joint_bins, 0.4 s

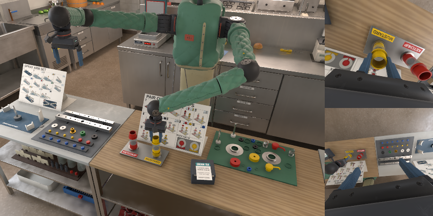R joints 107 56 -92 79 97 -103 23, 863 -517 584, 0 0 -100, 0 -100 0, 110. L joints 85 12 -109 82 87 -69 71, 799 -116 134, 0 0 -100, 0 -100 0, 39. Torso joints 777. Base. Camera 1820 172 1044, -81 -20 -55, -24 97 0

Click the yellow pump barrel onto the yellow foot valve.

128 128 128 128 128 128 128 255 126 128 128 126 127 129 127 67 128 128 128 128
